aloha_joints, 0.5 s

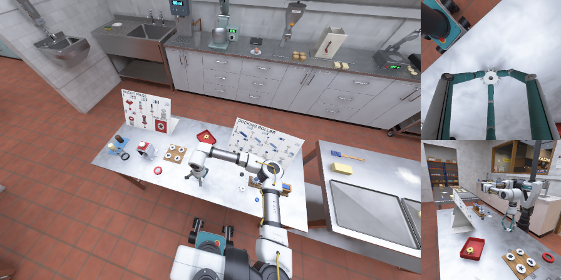R joints 93 7 -89 93 -93 90 -112, 436 140 15, 0 0 -100, 95 31 0, 32, tips 0 -22 198, 19 11 199, -19 11 199. Torso joints 261. Camera 150 11 953, 54 11 -83, 20 -98 0
[1.631, 0.119, -1.558, 1.620, -1.632, 1.579, -1.957, 0.18, 0.000, -0.022, 0.198, 0.019, 0.011, 0.199, -0.019, 0.011, 0.199, 0.261]

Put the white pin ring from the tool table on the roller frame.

[1.719, 0.279, -1.510, 1.886, -1.708, 1.562, -1.838, 0.09, 0.000, -0.013, 0.196, 0.007, 0.005, 0.194, -0.007, 0.004, 0.194, 0.261]
